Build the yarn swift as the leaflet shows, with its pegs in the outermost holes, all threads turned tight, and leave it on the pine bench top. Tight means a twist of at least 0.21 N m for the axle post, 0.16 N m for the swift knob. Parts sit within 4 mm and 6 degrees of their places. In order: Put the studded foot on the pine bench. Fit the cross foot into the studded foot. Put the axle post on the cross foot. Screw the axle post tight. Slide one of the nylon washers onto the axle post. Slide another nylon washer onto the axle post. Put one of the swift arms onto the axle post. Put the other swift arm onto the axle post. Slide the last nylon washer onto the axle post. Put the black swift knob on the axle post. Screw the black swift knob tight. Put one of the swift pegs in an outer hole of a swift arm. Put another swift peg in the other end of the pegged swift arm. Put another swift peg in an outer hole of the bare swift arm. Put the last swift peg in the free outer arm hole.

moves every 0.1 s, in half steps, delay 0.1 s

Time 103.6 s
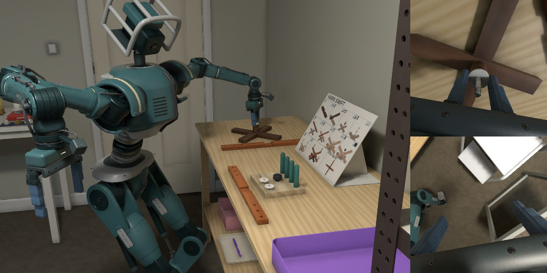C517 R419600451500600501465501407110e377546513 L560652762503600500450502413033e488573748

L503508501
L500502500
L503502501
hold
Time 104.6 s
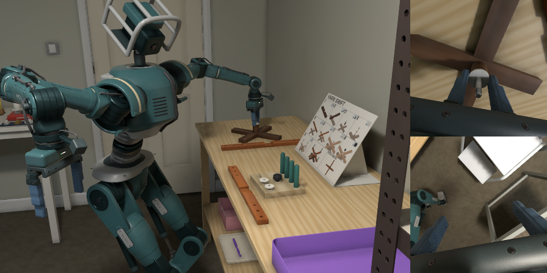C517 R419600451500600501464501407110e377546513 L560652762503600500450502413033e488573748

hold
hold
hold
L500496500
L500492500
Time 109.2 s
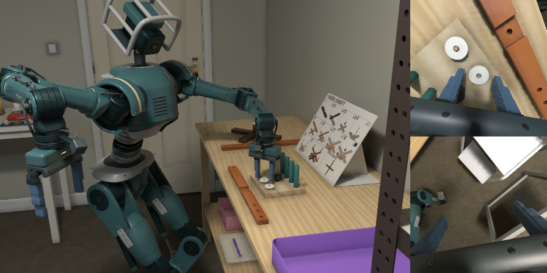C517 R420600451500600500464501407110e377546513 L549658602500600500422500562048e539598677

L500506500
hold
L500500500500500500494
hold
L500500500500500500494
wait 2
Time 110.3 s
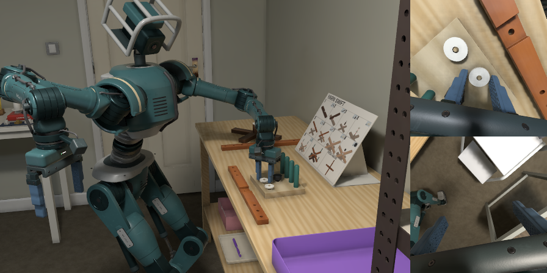C517 R420600451500600501464501407110e377546513 L549659602500600500422500562036e539599677

hold
L500500500500500500494
hold
L500500500500500500494
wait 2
L500494500
L500490500
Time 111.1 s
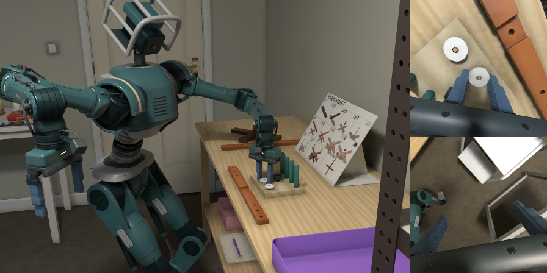C517 R420600451500600501464501407110e377546513 L549659602500600500422500562033e539599677

L500484500
L501478502
L501460511500498500500
L503448528500492500500
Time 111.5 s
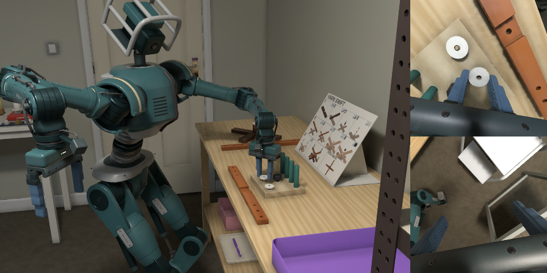C517 R420600451500600501464501407110e377546513 L549655602500600500422500562033e540597677

L505456570500480500500
L510474608500468500500e487480604
L511484632501462502500e474480622
L512484634501462502500e463480619
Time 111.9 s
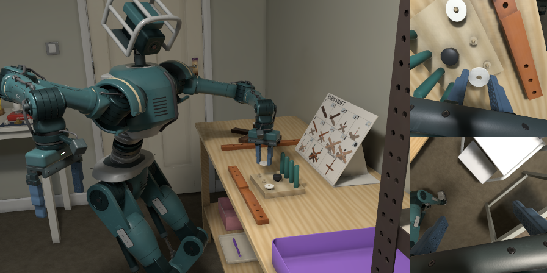C517 R420600451500600501465501407110e377546513 L551647619500600499412500548033e539593690

L511484632501462502500e453480616
L511484632502462499500e444478609
L511484632502462499500e435476604
L512484634500462500500e429470596
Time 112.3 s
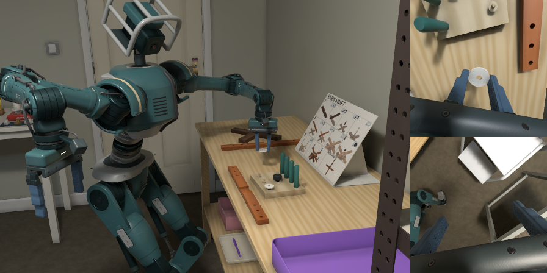C517 R420600451500600501464501407110e377546513 L553644646500600500403500523033e530589715

L511486632501462502500
L511484632501462502500
L511484632500462500500
L512484634502462499500
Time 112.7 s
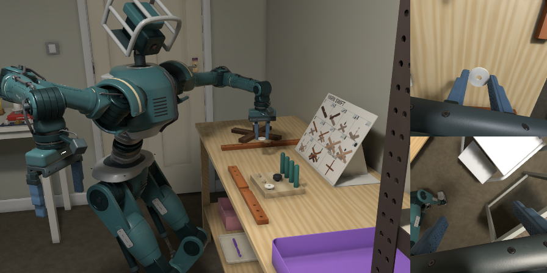C517 R420600451500600501465501407110e377546513 L556641674500600499400500495033e514583733

L511484632502462499500
L513484631500462500500
L512484634500462500500
L511484632501462502500
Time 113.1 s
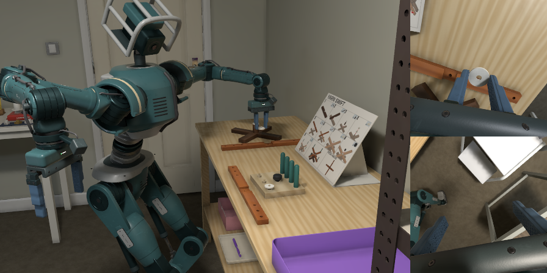C517 R420600451500600501464501407110e377546513 L559637701500600499405500468033e499577744

L512484634503462501500
L511484632502462499500
L511484632502462499500
L510484630500462500500
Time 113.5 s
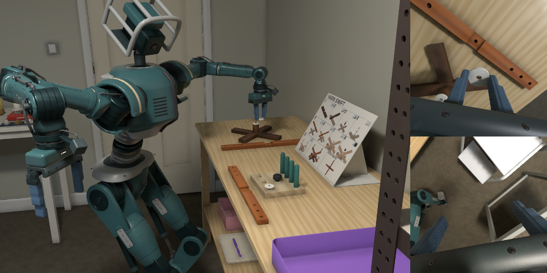C517 R420600451500600501464501407110e377546513 L561634729500600500418500443033e489573747

L512486634500460500500
L510492626500462500500
L506514585502476499500
L505536543502490499500
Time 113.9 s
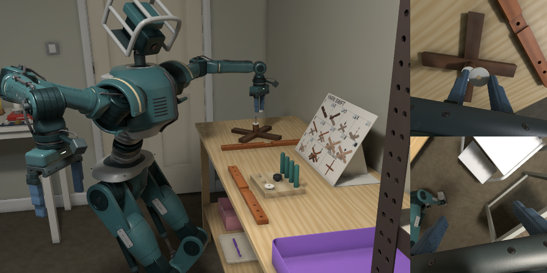C517 R420600451500600501464501407110e377546513 L564632756500600499436499423033e489572748

L504532512
hold
hold
L499500498500498500500
L500500500
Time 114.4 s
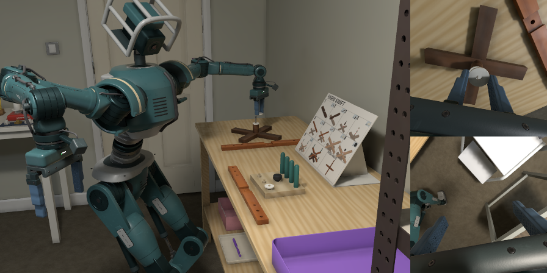C517 R420600451500600501464501407110e377546513 L564637758500600500437500422033e490573747

L500500500500500500500
L500500500
L494502506
L486504512
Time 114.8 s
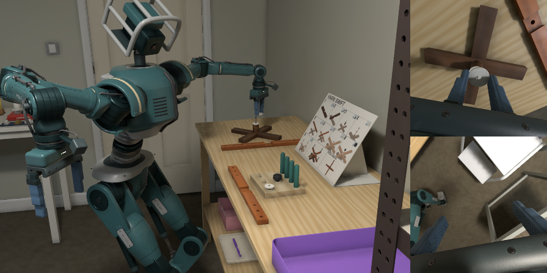C517 R420600451500600501464501407110e377546513 L564637758500600500438500422033e490573747

L482508514
L483508511
L487510509
L492508506e493506504
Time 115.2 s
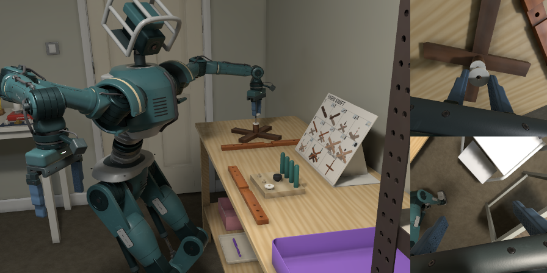C517 R420600451500600501464501407110e377546513 L561638761500600500438500422033e488572748

hold
hold
hold
L500502500
L498504501
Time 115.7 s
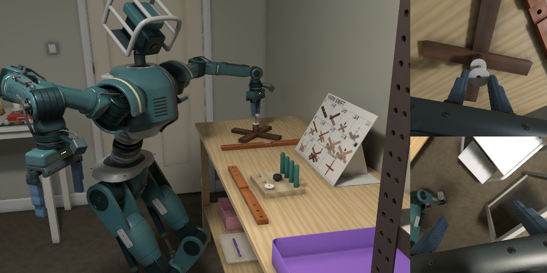C517 R420600451500600501464501407110e377546513 L560639762500600500438500422033e487572748

L498506501
L498508501
L500508500
L500510500
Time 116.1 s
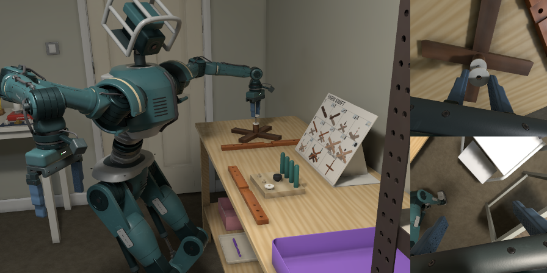C517 R420600451500600501464501407110e377546513 L560640762500600500438500422033e487572748

L500510500
L500510500
L500508500
L500506500
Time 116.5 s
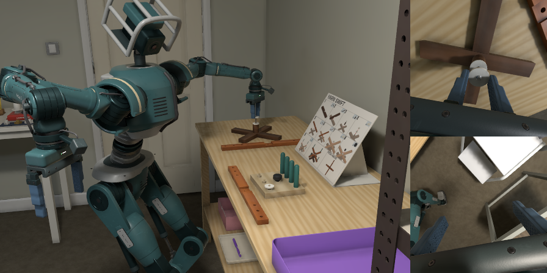C517 R420600451500600501464501407110e377546513 L560642762500600500438500422033e487572748

L502506499
L502506499
L501506502
L501508502
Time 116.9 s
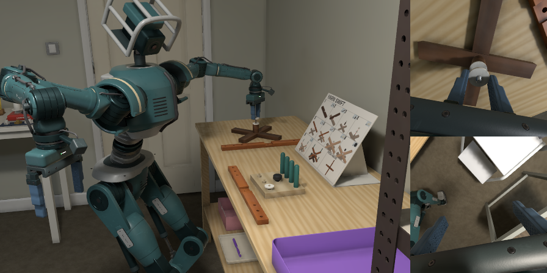C517 R420600451500600501464501407110e377546513 L560644762500600500438500422033e488573748

L500510500
L500512500
L498512501
L498512501
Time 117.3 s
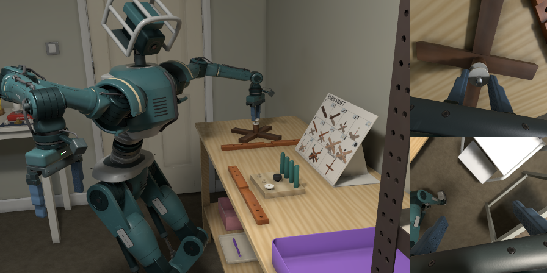C517 R420600451500600501464501407110e377546513 L560645762500600500438500422033e488573748

L500512500
L500512500
L500512500
L502512499
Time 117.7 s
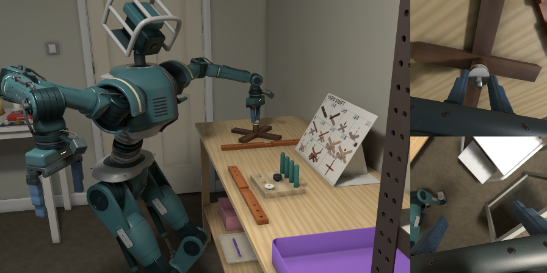C517 R420600451500600501464501407110e377546513 L560648762500600500438500422033e489573748

L502512499
L500508500
L500500500
hold
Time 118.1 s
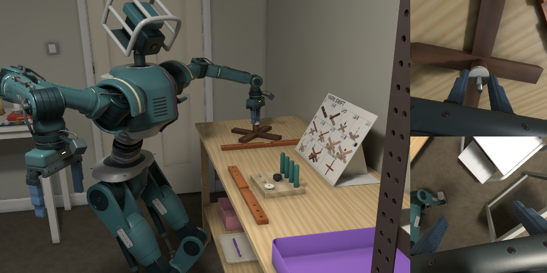C517 R419601451500600501464501407110e377546513 L560649762500600500438500422033e489573747

hold
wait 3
L498500501500500500515
hold
hold
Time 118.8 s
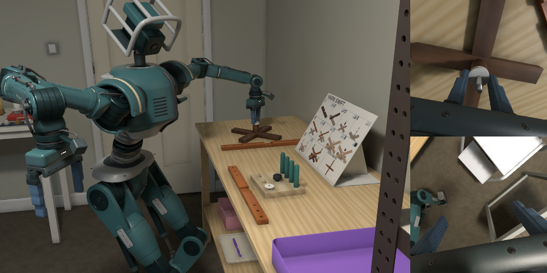C517 R420600451500600501464501407110e377546513 L560649762500600500438500422034e489573747

hold
hold
hold
L500496500
L500492500
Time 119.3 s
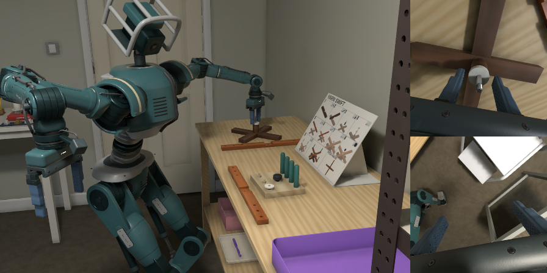C517 R420600451500600501464501407110e377546513 L560649762500600500438500422048e489573748

L500486500
L501482497500498500520
L506472486500492500500
L512468467500482500500
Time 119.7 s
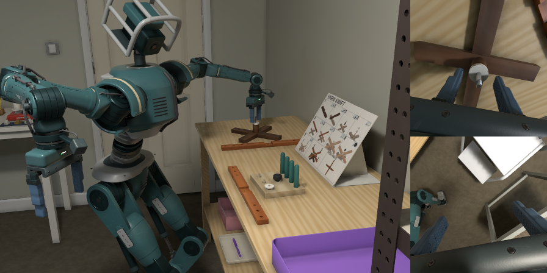C517 R420600451500600500464501407110e377546513 L560646762500600500439500421057e488573748

L523484431500460500500
L533508399500440500500
L541524381500430500500
L541526381500430500500
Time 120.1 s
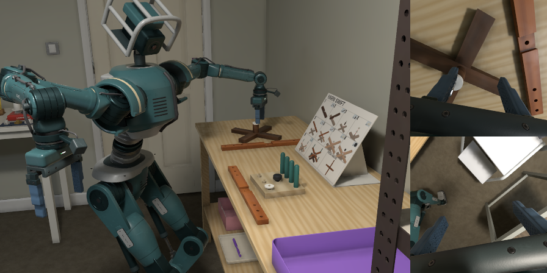C517 R420600451500600500464501407110e377546513 L565645746500600500466500406068e490573747

L541530381498428501500
L536536393498432501500
L523546429500456500500
L509550470499482498500
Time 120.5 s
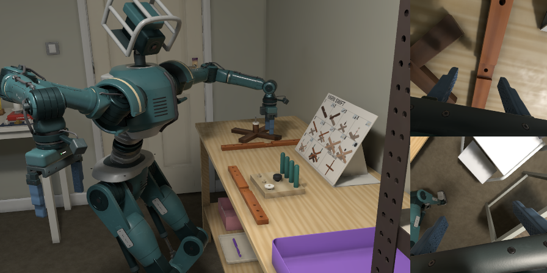C517 R420600451500600501464501407110e377546513 L573651723499600500513500401068e501579742

L502534495
hold
hold
hold
L503518501500504500488
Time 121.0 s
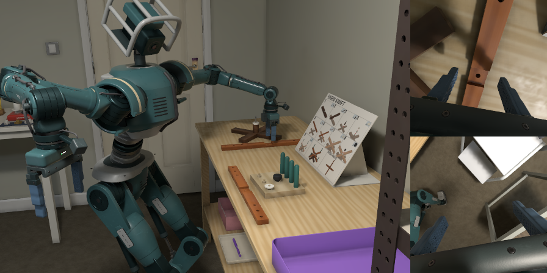C517 R420600451500600501464501407110e377546513 L573657721500600500517500401068e504581741

L506538499
L505548497500504500500
L502544499
L498528501
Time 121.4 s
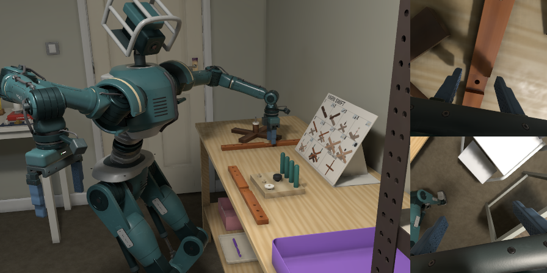C517 R420600451500600501464501407110e377546513 L574663720500600500515500401056e506583740

hold
hold
L502500499500500500460
L502500499500500500460
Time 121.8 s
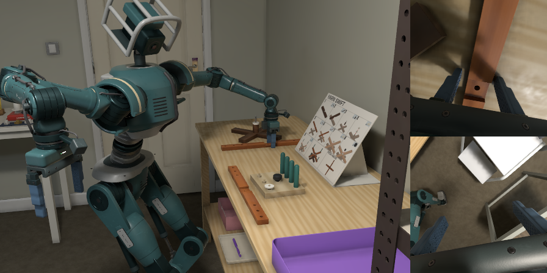C517 R420600451500600501464501407110e377546513 L574667720500600500514500401056e506584739

L502500499500500500460
L500500500500500500460
L500500500500500500464
hold
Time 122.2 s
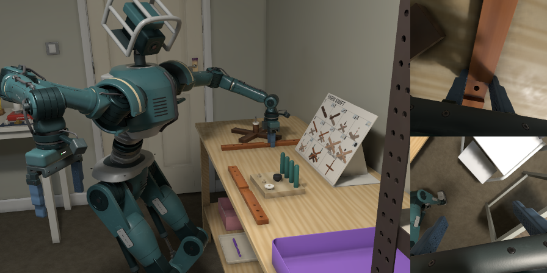C517 R420600451500600501464501407110e377546513 L574667720500600500515500401036e506584739

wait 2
L500496500
L500490500
L500484500
L500478500
L498460501
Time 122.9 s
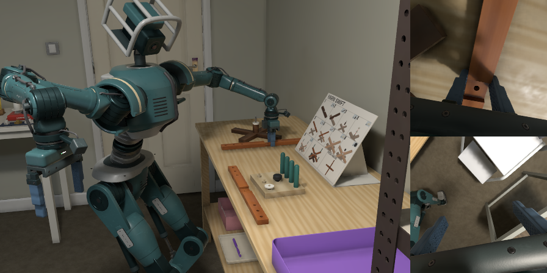C517 R420600451500600500464501407110e377546513 L574665720500600500514500401036e506583739

L497438506500494500500
L491426516500472500500
L485426524500450500500
L480432531500436500500
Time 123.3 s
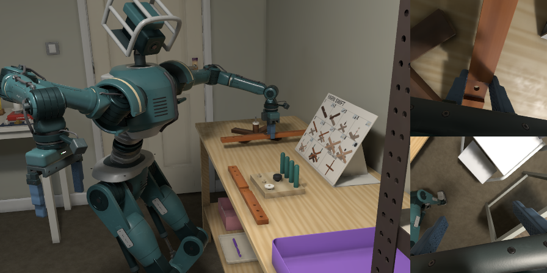C517 R420600451500600500464501407110e377546513 L573654722500600500522500403036e503580741

L478438536498430501500
L475446538498428501500
L474452541499428503500
L473458544501426502500
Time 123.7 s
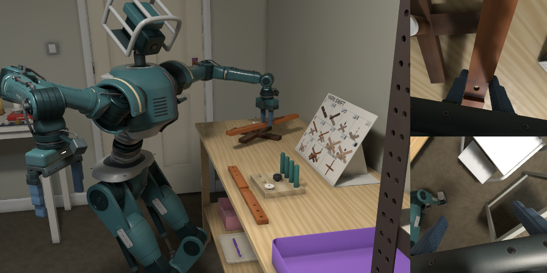C517 R420600451500600500464501407110e377546513 L569641729500600500565500424036e496576745

L475466543500428500500
L473472544500428500500e468490512
L470476545498428501500e468498512
L471478547498430501500e468492508
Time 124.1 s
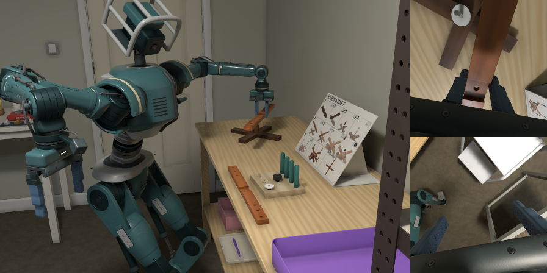C517 R420600451500600500464501407110e377546513 L564634738500600500595500468036e489572747

L471480547499428503500e470490507
L472484546501428502500
L473490544500428500500
L473496544502428499500
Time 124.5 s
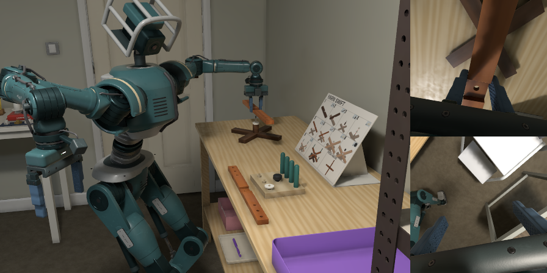C517 R420600451500600500465501407110e377546513 L558630748499600499598501520036e483571749

L475502543502428499500
L478508539500428500500
L479514534500434500500
L484528525502456499500
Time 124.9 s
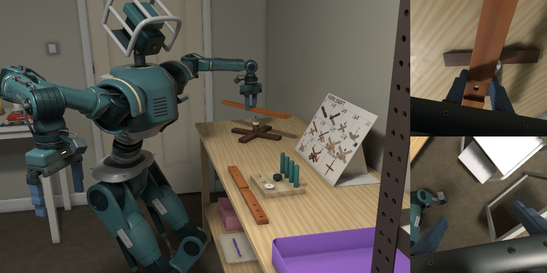C517 R420600451500600500464501407110e377546513 L553630756499600499575501566036e478569750

L491538514
L497528506500496500500
L499510503
L500500500
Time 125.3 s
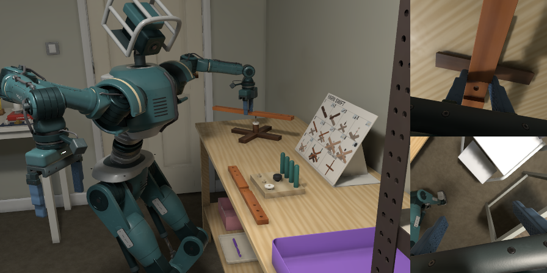C517 R420600451500600500464501407110e377546513 L550637760500600500560500580036e477568750

hold
L503498501
L512500505
L522502511499500498500
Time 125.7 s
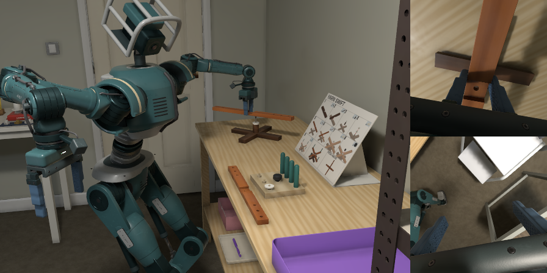C517 R420600451500600500464501407110e377546513 L551637761500600500560500580036e477568750

L528504515
L526506516
L519506510
L513504507
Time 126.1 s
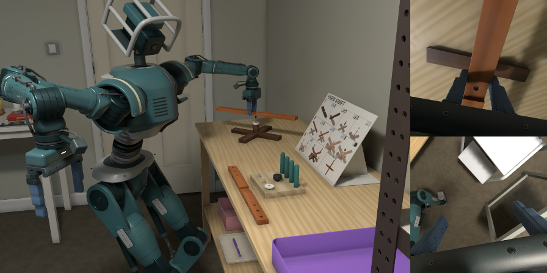C517 R420600451500600500464501407110e377546513 L556638763500600499560500580036e483570749

hold
hold
hold
L500502500
L498504501
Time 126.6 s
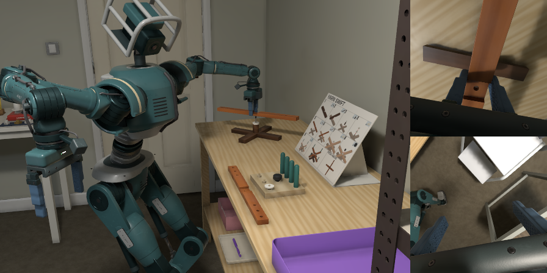C517 R420600451500600500464501407110e377546513 L557639764500600500560500580036e484571749

L498506501
L500506500
L500508500
L500510500
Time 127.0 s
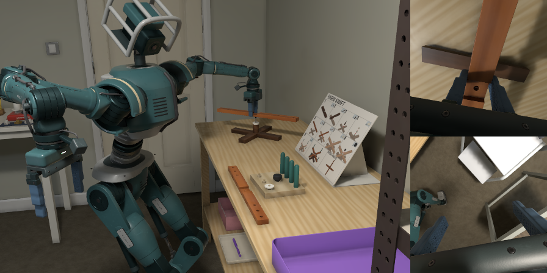C517 R420600451500600500464501407110e377546513 L557640764500600500560500580036e484571749

L500510500
L500510500
L500510500
L500510500
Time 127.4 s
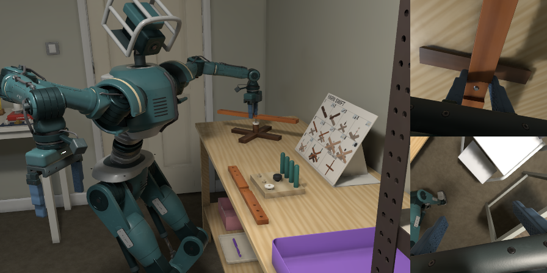C517 R420600451500600500464501407110e377546513 L557643764500600500560500580036e485571749

L500510500
L500500500
hold
hold
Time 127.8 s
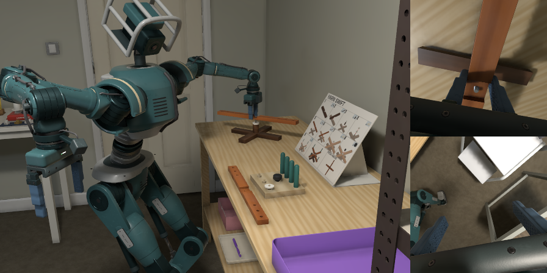C517 R420600451500600500464500407110e377546513 L557643764500600500560500580036e485571749

hold
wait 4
L502498499
L500498500500498500500
hold
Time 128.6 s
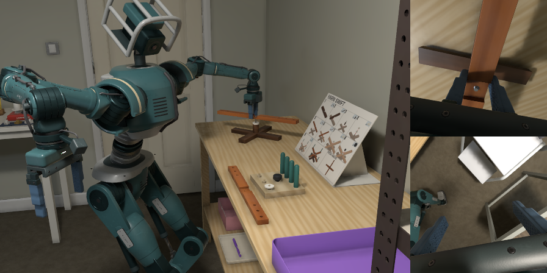C517 R420600451500600500464501407110e377546513 L557643764500600500560500580036e485571749

hold
L499500498
hold
L499500498
hold
L502500499
L503500501
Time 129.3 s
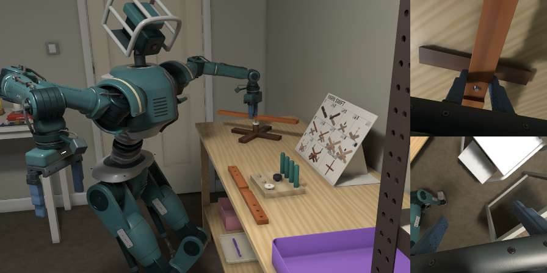C517 R420600451500600500464501407110e377546513 L557643764500600500559500581036e485571749

L501500502
L498504501
L498508501
L500510500
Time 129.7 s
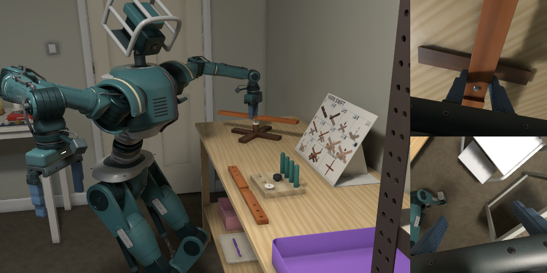C517 R420600451500600500464501407110e377546513 L557644764500600500559500581036e485571748

L500508500
L500508500
L500508500
L500510500
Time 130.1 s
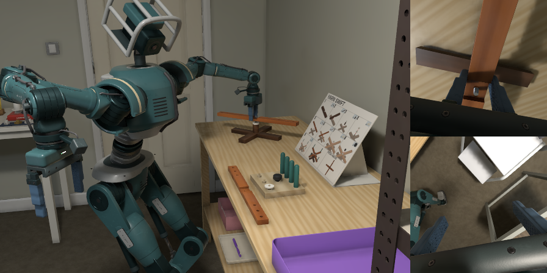C517 R420600451500600500464501407110e377546513 L557646764500600500559500581036e486572748

L500510500
L500510500
L499508498
hold
